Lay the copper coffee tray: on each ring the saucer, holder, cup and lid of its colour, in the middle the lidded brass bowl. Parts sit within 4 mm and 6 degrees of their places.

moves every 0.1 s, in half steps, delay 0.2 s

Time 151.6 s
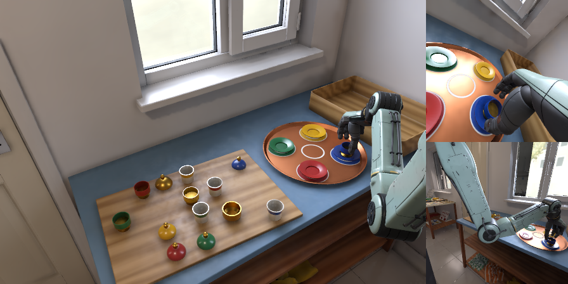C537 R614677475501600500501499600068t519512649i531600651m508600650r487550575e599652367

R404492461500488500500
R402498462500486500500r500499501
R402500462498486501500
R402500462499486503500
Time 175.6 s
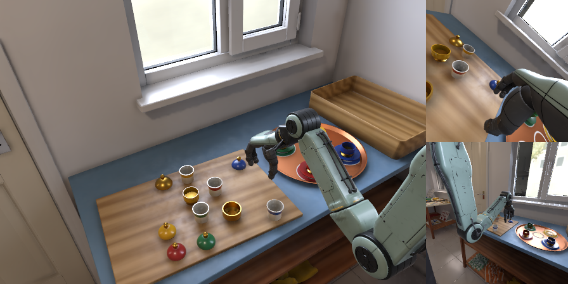C537 R529675440501600500440500580068t519512649i531599650m508600650r487549580e586655350

R393496471499470503500
R393496469499470503500
R394496468500472500500
R395496470500474500500
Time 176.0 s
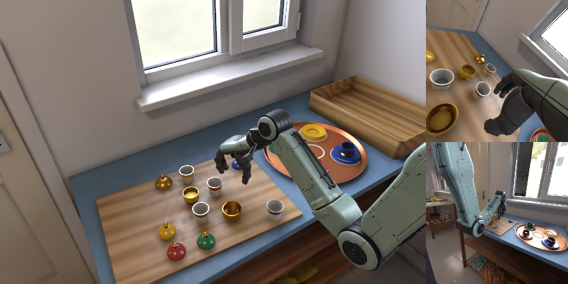C537 R508674434501600500426500567069t519512649i531599650m508600650r487549580e581654354

R401500472499478503500
R409504474499480503500
R427510479499486503500
R448512486499492503500
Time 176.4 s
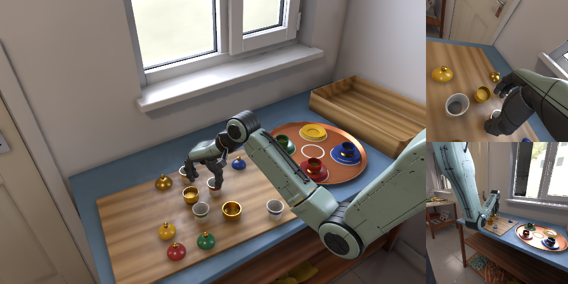C537 R486674427501600500414501552069t519512649i531599650m508600650r487549580e571651359

R475510495
R493504499501498502500
hold
hold
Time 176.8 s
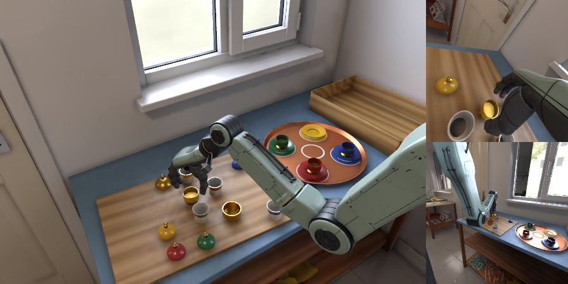C537 R476676424501600500412501547069t519512649i531599650m508600650r487549580e565649361

R501516502t500502500i499498500m500498500
R501532502i499499500m500499500
R501536502t500506500i500497500m500497500r500500498
R500532500t500501500i501500500m500499500r500499500
